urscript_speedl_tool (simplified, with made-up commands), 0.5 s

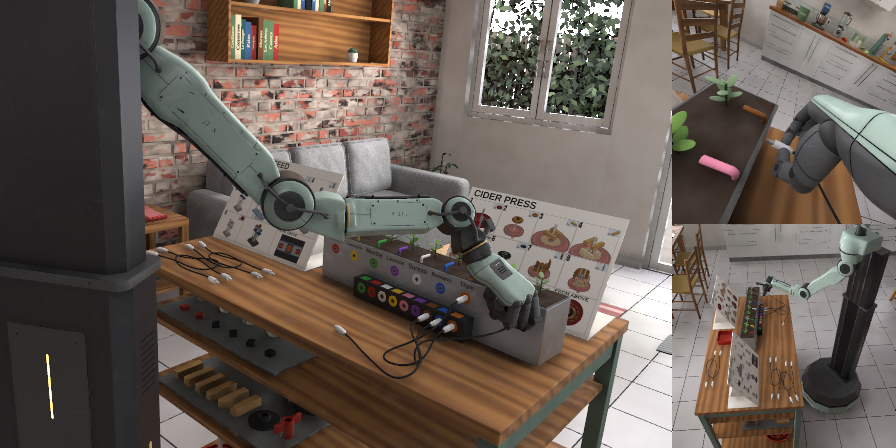R 391 533 1152, 18 97 15, 65 0 -76, 0, tips 23 42 128, 25 66 131, 8 54 76, -13 52 67. Base. Camera 1468, 2 28 96, 100 -5 0

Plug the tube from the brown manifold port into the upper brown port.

speedl(in_tool([0.001, 0.000, 0.000, -0.01, -0.09, 0.01]), a=5)
rq_move(254)
set_thumb([-0.002, -0.013, 0.007])
set_index([-0.003, 0.012, 0.007])
set_middle([0.000, 0.000, 0.000])
set_ring([0.000, 0.000, 0.000])
set_base([0.000, 0.000, 0.000])
